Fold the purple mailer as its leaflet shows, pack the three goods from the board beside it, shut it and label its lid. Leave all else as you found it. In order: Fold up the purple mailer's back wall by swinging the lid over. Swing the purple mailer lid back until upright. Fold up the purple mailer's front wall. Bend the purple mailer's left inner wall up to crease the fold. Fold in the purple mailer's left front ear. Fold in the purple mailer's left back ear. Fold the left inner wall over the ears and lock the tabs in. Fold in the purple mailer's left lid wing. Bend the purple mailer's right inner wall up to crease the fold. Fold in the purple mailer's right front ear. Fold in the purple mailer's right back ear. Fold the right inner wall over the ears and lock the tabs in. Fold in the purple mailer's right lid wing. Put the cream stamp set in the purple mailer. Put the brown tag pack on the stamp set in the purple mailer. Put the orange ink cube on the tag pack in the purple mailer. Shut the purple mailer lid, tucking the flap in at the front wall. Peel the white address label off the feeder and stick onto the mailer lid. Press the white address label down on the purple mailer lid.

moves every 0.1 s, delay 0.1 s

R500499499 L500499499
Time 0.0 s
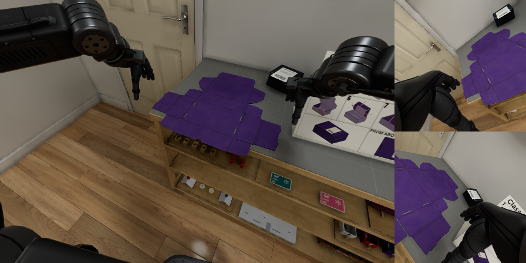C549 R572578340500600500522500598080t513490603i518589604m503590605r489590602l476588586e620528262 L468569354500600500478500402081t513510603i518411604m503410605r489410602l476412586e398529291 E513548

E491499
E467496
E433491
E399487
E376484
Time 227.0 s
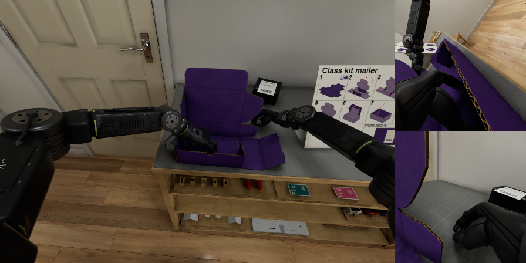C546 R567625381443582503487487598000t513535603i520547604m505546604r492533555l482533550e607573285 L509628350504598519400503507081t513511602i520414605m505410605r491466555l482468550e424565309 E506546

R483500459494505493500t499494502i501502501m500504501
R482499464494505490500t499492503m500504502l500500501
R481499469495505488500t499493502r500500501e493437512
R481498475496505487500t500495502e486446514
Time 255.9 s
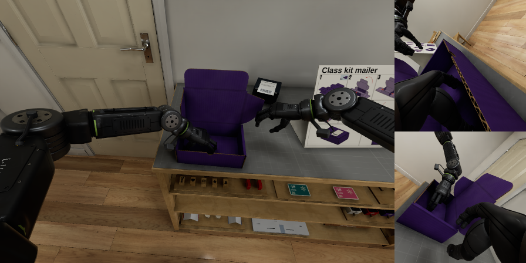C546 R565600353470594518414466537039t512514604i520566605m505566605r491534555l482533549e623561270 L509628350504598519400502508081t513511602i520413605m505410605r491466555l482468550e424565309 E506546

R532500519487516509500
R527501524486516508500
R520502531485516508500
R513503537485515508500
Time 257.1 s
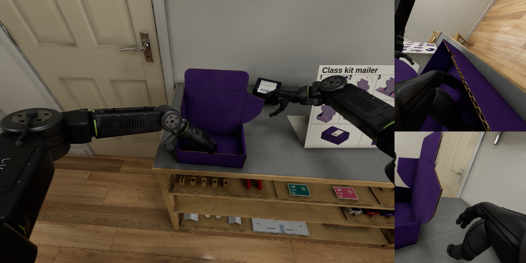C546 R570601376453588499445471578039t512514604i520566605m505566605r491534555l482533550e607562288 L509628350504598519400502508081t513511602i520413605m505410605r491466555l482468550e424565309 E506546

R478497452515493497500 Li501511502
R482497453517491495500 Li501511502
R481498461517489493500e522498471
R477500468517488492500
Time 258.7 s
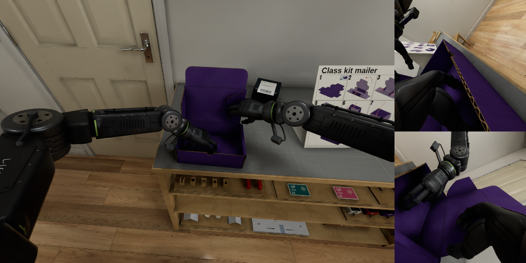C546 R541601365481583552411463526038t512513605i520565605m505564605r491534555l482533550e616559279 L509629350504598519400502508081t512511602i520414605m505410605r491466555l482468550e424565309 E506546

Rm500504501
Rm500505501
R499500501500500500500
Rm499505501
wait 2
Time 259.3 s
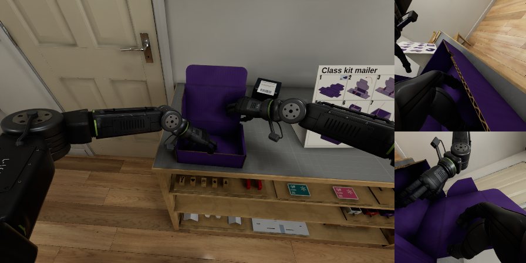C546 R540601366481582554410463525039t512513605i520565605m506565605r491534555l482533550e614560281 L509629350504598519400502508081t512511602i520414605m505410605r491466555l482468550e424565309 E506546

hold
R501500500
R503498490498500500500
R506495477497499500500
R511492465495499501500
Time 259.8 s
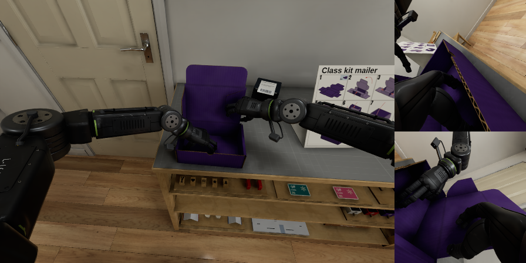C546 R541600365481582553410463525040t512513605i520565605m505567606r491534555l482533550e615559281 L509628350504598519400502508081t512511602i520414605m505410605r491466556l482468550e424565309 E506546

R517489459493499501500m499501500
R523488459491499501500m499500500
R527487461489499500500m500499500
R530487464488499500500m500498500e521492465 Li502511502
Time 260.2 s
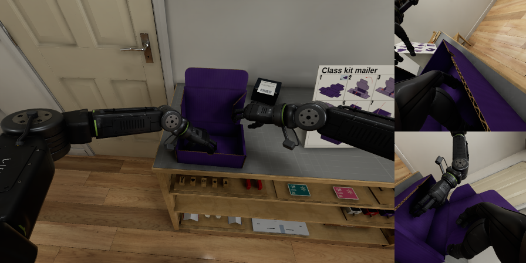C546 R546597353480586548410464526041t512513605i520565605m505569606r491534555l482533550e622556272 L509629350504598519400502508081t512511602i520414605m505410605r491466555l482468550e424565309 E506546

R529488468488500500500m501497500e517491469
R521491479m501498499
R511496489 Li502512503
hold
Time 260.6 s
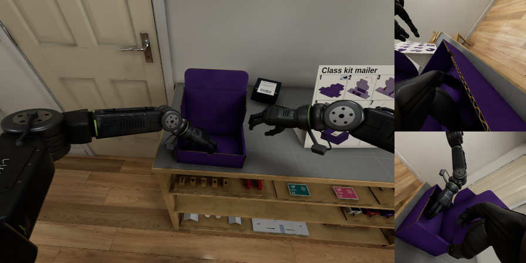C546 R555593341480591537410467530039t512513605i520565605m505566606r491534555l482533550e628553261 L509628350504598519400502508081t512511602i520413605m505410605r491466555l482468550e424565309 E506546

Li502511502
R499500500499500500500 Li502511502
hold
hold
hold
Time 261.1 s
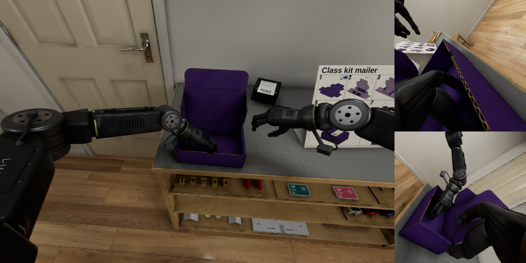C546 R556593340480591536410468531039t512513605i520565605m506566605r491534555l482533550e629553260 L509628350504598519400502508081t513511602i520414605m505410605r491466555l482468550e424565309 E506546

R500501501
hold
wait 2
R499498498498504501500 L498500499
R498496496496509502500 L498486499
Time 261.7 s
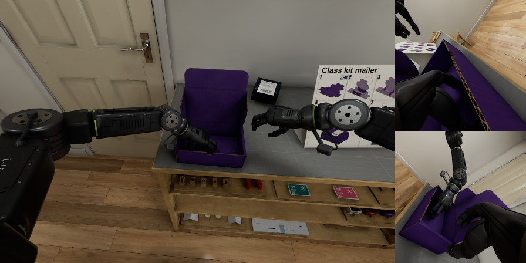C546 R556593340480591535410468531039t512513605i520565605m506566605r491534555l482533550e629553260 L509628350504598519400502508081t513511602i520414605m505410605r491466555l482468550e424565309 E506546

R497493493494514503500 L498466499e495478501
R496491491493517504500 L499446498t500501501i500508502
R496490488492519504500 L499439496t497503501i499492499
R497490489492519504500 L499443495i499488497
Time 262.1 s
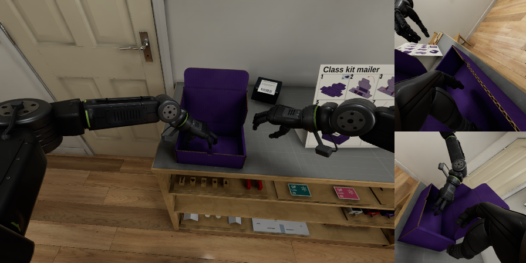C546 R555590337482593532418468547039t512513605i520565605m506566605r491534555l482533550e630550256 L508617349503598519400502508079t515509603i521424607m505410605r491466555l482468550e422559308 E506546

R497491490492519504500 L498458495500499500500t498501500i499489497
R497492491492519504500 L496471494499497499500
R496492491492520505500e499493500 L491480493498492497500
R496491491492520505500 L486483492498488496500
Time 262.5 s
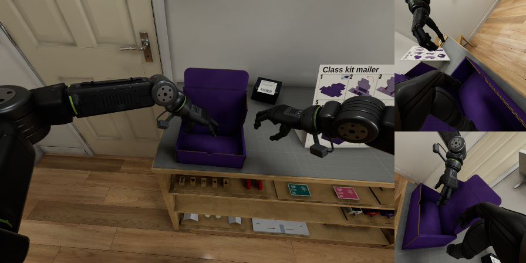C546 R555588334484595527432470567039t512513605i520565605m506566605r491534555l482533550e630548255 L508602348503598518400502506081t513511603i520413605m505410605r491466555l482468550e419551307 E506546

R497491490492520505500 L481485491498483494500
R497492490492519504500 L478485491497481494500
R498492492493516503500 L477485491497480493500
R498494494494513503500 L477485492496479493500e475491481
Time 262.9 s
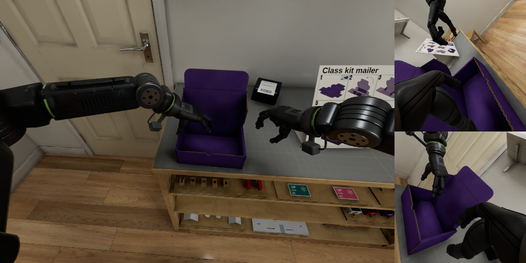C546 R554585331484596521451474583039t512513605i520565605m506566605r491534555l482533550e631546254 L502598345506598517401508486081t513511603i520412605m505410605r491466555l482468550e412549303 E506546

R498496496 L477486492497479493500
R499498498499504501500 L477487492497479493500
L477487492497479493500
L477487492496479493500
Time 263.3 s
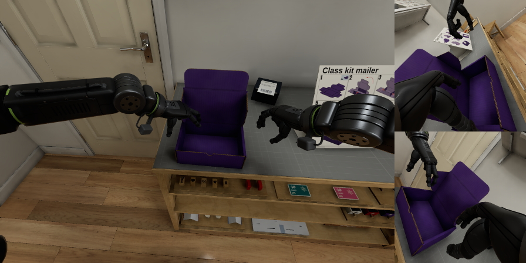C546 R554584330484597519460476588039t512513605i520565605m506566605r491534555l482533550e630546255 L494593342510598515409516462081t513511603i520412605m505410605r491466555l482468550e403546296 E506546

L478487492496479493500
L478487492497479493500
L477487492497478493500
L477487492497479493500
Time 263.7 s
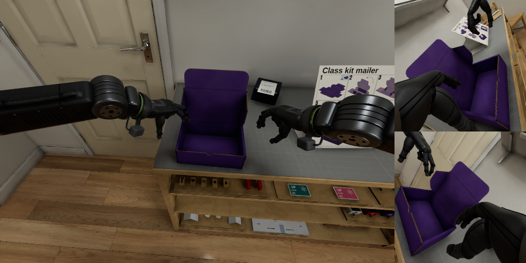C546 R554584330484597519460476588039t512513605i520565605m506566605r491534555l482533550e630546255 L487588340515598515423521440081t513511603i520412605m505410605r491466555l482468550e395546288 E506546

L479489492497480494500
L483490493497483495500
L489494496498489496500
hold
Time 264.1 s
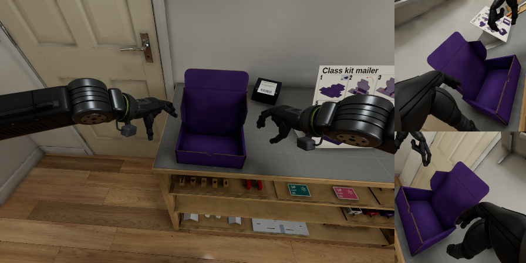C546 R554584330484597519460476588039t512513605i520565605m506566605r491534555l482533550e630546255 L480585338519597515440524423081t513511603i520412605m505410605r491466555l482468550e390547281 E506546

L498499499
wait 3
R500499498
R500499497 L500499497
L499498496
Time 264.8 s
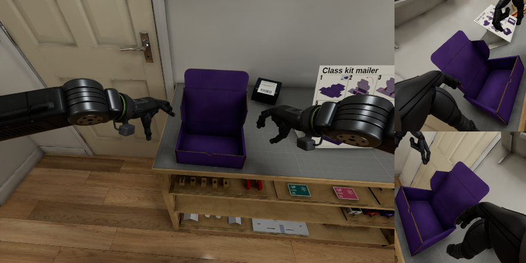C546 R554584330484597519460476588039t512513605i520565605m506566605r491534555l482533550e630546255 L479584338520597515442524422081t513511603i520412605m505410605r491466556l482468550e389547280 E506546

R500499497
hold
hold
hold
